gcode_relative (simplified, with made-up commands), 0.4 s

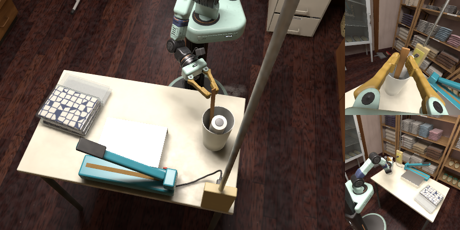R 484 -59 995, 90 43 -12, 43 -90 0, 16. Camera 1075 -244 1891, -50 4 -87, 12 99 -2

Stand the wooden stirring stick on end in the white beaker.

G91 G1 X0.0 Y0.0 Z-3.5 A0.0 B0.0 C0.0 S9.1
